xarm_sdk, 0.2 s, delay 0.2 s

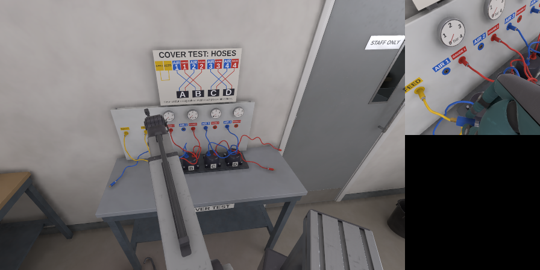R 553 -478 1139, 73 6 -68, -32 -85 -42, 0, tips 14 39 122, 18 60 122, 7 32 70, -8 29 64, -17 29 65. Base. Head -64 35. Camera -9 90 1696, 35 -74 -58, -90 -43 0
arm.set_servo_cartesian([553.1, -478.1, 1138.9, -148.7, -37.0, -40.9])
arm.set_gripper_position(0)
arm.move_thumb(13.6, 39.0, 121.8)
arm.move_index(18.0, 60.2, 122.1)
arm.move_middle(6.6, 32.3, 70.0)
arm.move_ring(-7.7, 29.3, 64.2)
arm.move_little(-17.0, 29.3, 64.7)
base.move(0.0, 0.0, 0.0)
head.move(-64.3, 35.2)

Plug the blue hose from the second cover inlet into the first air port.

arm.set_servo_cartesian([568.3, -546.5, 1112.2, -145.0, -34.4, -62.8])
arm.move_thumb(18.0, 59.3, 112.8)
arm.move_index(19.9, 41.1, 115.0)
arm.move_middle(6.6, 32.5, 70.6)
arm.move_ring(-7.9, 29.4, 62.4)
arm.move_little(-14.9, 30.2, 64.7)
base.move(0.0, 0.1, 0.0)
